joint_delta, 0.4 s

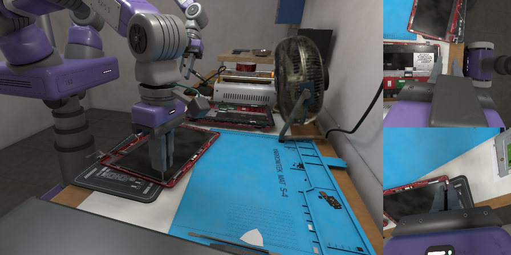R joints 8 72 -38 42 19 65 167, 596 -381 57, 0 0 -100, -24 -97 0, 10. L joints 16 51 29 91 -11 44 -84, 502 20 146, -5 -57 -82, -100 9 0, 24. Torso joints 204. Camera 754 -728 298, -25 88 -41, 96 28 2

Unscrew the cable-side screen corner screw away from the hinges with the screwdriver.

R505507501492501501501490 L500501500499500500500500
